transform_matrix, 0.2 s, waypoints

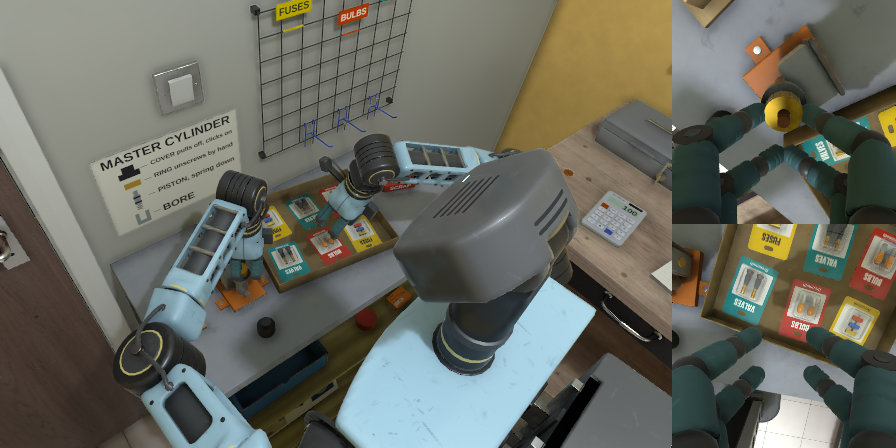R 422 -212 159, 29 2 -96, 7 -100 0, 34, tips 18 -25 131, 19 25 131, -19 25 131, -19 -25 131. L 489 -34 93, 0 0 -100, 71 -71 0, 22, tips 18 19 131, 19 -20 131, -19 -6 126, -19 6 126. Base. Camera 6 301 933, 41 -50 -76, -71 -70 8
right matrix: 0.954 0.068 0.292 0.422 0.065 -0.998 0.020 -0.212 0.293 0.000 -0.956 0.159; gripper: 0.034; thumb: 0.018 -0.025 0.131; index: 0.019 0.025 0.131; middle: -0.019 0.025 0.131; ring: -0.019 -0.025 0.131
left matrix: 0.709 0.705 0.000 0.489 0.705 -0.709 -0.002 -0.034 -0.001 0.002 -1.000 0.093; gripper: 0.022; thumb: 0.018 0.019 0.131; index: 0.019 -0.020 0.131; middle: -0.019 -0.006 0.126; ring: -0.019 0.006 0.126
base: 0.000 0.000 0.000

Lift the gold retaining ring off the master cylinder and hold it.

right matrix: 0.954 0.068 0.293 0.422 0.065 -0.998 0.020 -0.212 0.293 0.000 -0.956 0.159; gripper: 0.033; thumb: 0.018 -0.026 0.131
left matrix: 0.124 0.992 0.001 0.499 0.992 -0.124 -0.001 -0.039 -0.001 0.001 -1.000 0.093; gripper: 0.008; thumb: 0.018 0.003 0.125; index: 0.019 0.003 0.122; middle: -0.019 0.003 0.122; ring: -0.019 -0.003 0.122
